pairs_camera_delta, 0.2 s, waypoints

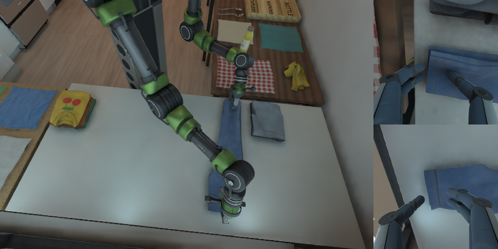R 142 312 708, -2 44 90, 9 -89 44, 44, tips 0 -31 145, 12 30 147, -12 30 147. L 254 -121 1006, -4 51 86, -8 85 -51, 44, tips 0 31 145, 12 -30 147, -12 -30 147. Base. Camera 838, 3 -48 -88

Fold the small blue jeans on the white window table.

R: position x=+0 y=+0 z=+0 thumb thumb_x=+0 thumb_y=+0 thumb_z=+0 index index_x=+0 index_y=+0 index_z=+0 middle middle_x=+0 middle_y=+0 middle_z=+0 | L: position x=-1 y=+3 z=+7 thumb thumb_x=+0 thumb_y=+0 thumb_z=+0 index index_x=+0 index_y=+0 index_z=+0 middle middle_x=+0 middle_y=+0 middle_z=+0 | base forward=+0 left=+0 turn_left=+0.0
